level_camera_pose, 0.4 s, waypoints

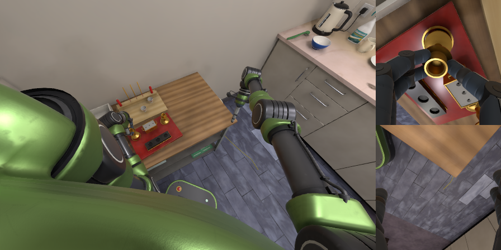R 296 742 496, 0 100 0, 35 0 94, 126, tips 0 -75 146, 12 74 147, -12 74 147. L -348 783 383, 1 100 -1, 4 1 100, 18, tips 0 17 145, 12 -18 146, -12 -18 146. Base. Camera 911, 0 88 47, 100 0 0
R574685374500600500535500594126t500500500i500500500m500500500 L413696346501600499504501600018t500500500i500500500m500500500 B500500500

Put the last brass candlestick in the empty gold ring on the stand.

L413700346501600497504503600003t500485494i500512496m500511496
